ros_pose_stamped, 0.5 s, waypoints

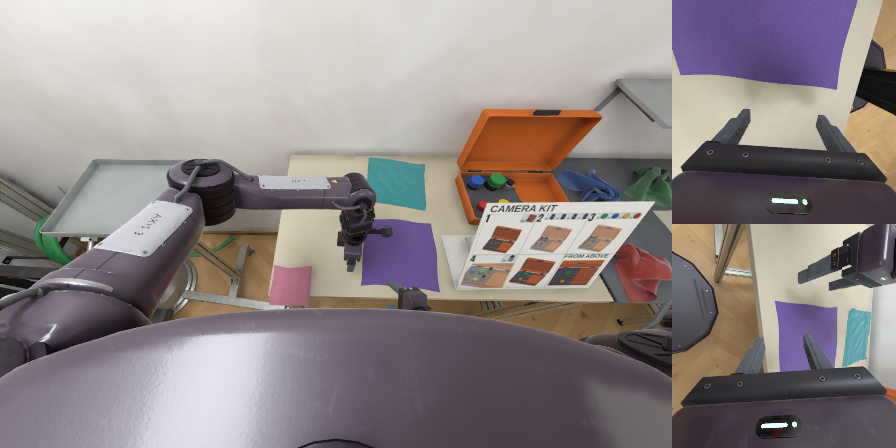R 254 -153 95, 59 24 -77, 80 -1 60, 55. L 396 -50 54, -1 0 -100, -100 9 1, 96. Base. Head 0 60. Camera 121 -2 727, 49 0 -87, 0 -100 0
right_pose: {position: {x: 0.2541, y: -0.1534, z: 0.0946}, orientation: {x: 0.642, y: 0.689, z: 0.305, w: 0.141}}
right_gripper: {position: 0.0553}
left_pose: {position: {x: 0.3957, y: -0.0501, z: 0.0538}, orientation: {x: 0.675, y: -0.738, z: -0.005, w: 0.005}}
left_gripper: {position: 0.0955}
base: {forward: 0.0000, left: 0.0000, turn_left: 0.000}
head: {pan: 0.001, tilt: 1.051}

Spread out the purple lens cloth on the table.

right_pose: {position: {x: 0.2544, y: -0.1534, z: 0.0946}, orientation: {x: 0.642, y: 0.689, z: 0.305, w: 0.141}}
left_pose: {position: {x: 0.3961, y: -0.0495, z: 0.0536}, orientation: {x: 0.675, y: -0.737, z: -0.005, w: 0.005}}
base: {forward: -0.0017, left: -0.0621, turn_left: 0.002}
